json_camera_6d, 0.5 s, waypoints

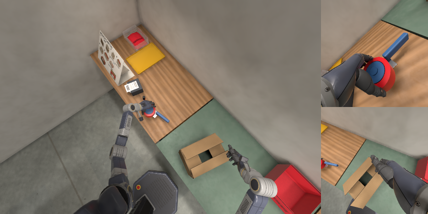R 338 282 795, -57 22 79, 65 -47 60, 0, tips 64 96 80, 23 80 105, 5 84 111, -14 79 106, -32 68 91. L -101 25 1238, 7 32 95, -82 55 -13, 96, tips 17 9 123, 23 -112 122, 3 -105 125, -14 -99 122, -28 -99 105. Base. Camera 1266, -4 -33 -94
{"right": {"position": [0.338, 0.282, 0.795], "rotation": [-0.500, -0.858, -0.121, 0.653, -0.465, 0.597], "gripper": 0.000, "thumb": [0.064, 0.096, 0.080], "index": [0.023, 0.080, 0.105], "middle": [0.005, 0.084, 0.111], "ring": [-0.014, 0.079, 0.106], "little": [-0.032, 0.068, 0.091]}, "left": {"position": [-0.101, 0.025, 1.238], "rotation": [0.561, 0.772, -0.300, -0.825, 0.551, -0.126], "gripper": 0.096, "thumb": [0.017, 0.009, 0.123], "index": [0.023, -0.112, 0.122], "middle": [0.003, -0.105, 0.125], "ring": [-0.014, -0.099, 0.122], "little": [-0.028, -0.099, 0.105]}, "base": [0.000, 0.000, 0.000]}

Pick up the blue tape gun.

{"right": {"position": [0.338, 0.283, 0.795], "rotation": [-0.501, -0.856, -0.126, 0.655, -0.470, 0.592], "gripper": 0.000, "thumb": [0.064, 0.096, 0.080], "index": [0.023, 0.080, 0.105], "middle": [0.005, 0.084, 0.111], "ring": [-0.014, 0.079, 0.106], "little": [-0.032, 0.068, 0.091]}, "left": {"position": [-0.094, -0.005, 1.113], "rotation": [0.562, 0.768, -0.307, -0.823, 0.556, -0.118], "gripper": 0.086, "thumb": [0.015, -0.024, 0.124], "index": [0.019, -0.077, 0.129], "middle": [0.005, -0.085, 0.125], "ring": [-0.012, -0.093, 0.123], "little": [-0.028, -0.099, 0.106]}, "base": [0.000, 0.000, 0.000]}
